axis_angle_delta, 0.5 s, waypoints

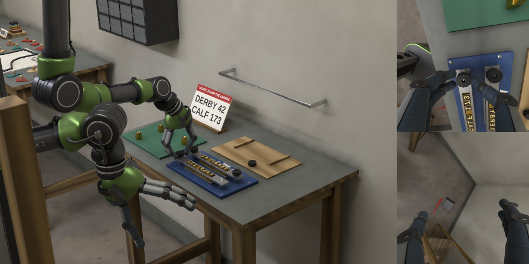R 361 -231 229, 67 -2 -74, 74 -2 67, 126, tips 0 -75 146, 12 74 147, -12 74 147. L 305 459 48, -1 -1 -100, 87 49 -2, 24, tips 0 22 146, 12 -20 146, -12 -19 146. Base. Camera 548 -1250 888, -10 91 -41, 100 9 -4

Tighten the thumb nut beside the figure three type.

right position: 0.0 0.0 0.0; index: 0.0 0.0 0.0; middle: 0.0 0.0 0.0
left position: 0.2 0.0 0.1; rotation: 0.08 -0.05 1.00 9.9; gripper: 0.2; thumb: 0.0 -2.0 -0.9; index: 0.0 1.4 -0.5; middle: 0.0 1.5 -0.5
base: 0.0 0.0 0.0
